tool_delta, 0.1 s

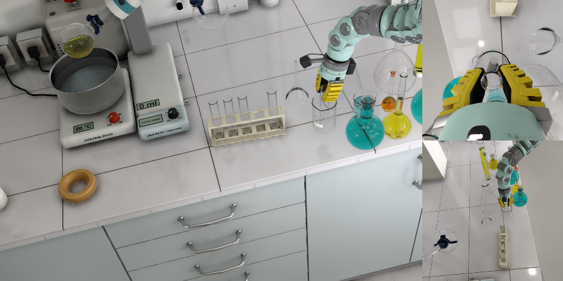R 165 1079 1132, -26 96 -6, -25 0 97, 19. Camera 1214, -11 73 67, 99 15 0

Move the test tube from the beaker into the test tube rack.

R500500497500500500485
